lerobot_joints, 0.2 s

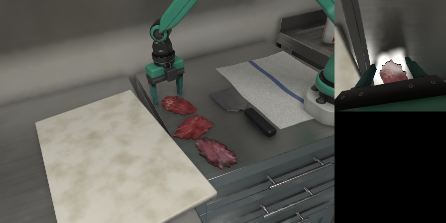R joints -12 40 97 43 46, 485 100 12, 0 0 -100, -56 -83 0, 81. Camera 129 760 507, 39 -70 -60, -90 -42 -9
{"j1.pos": -11.7, "j2.pos": 40.3, "j3.pos": 96.7, "j4.pos": 43.0, "j5.pos": 45.8, "grip.pos": 73}

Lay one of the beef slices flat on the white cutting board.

{"j1.pos": -11.7, "j2.pos": 40.3, "j3.pos": 96.7, "j4.pos": 43.0, "j5.pos": 45.8, "grip.pos": 76}
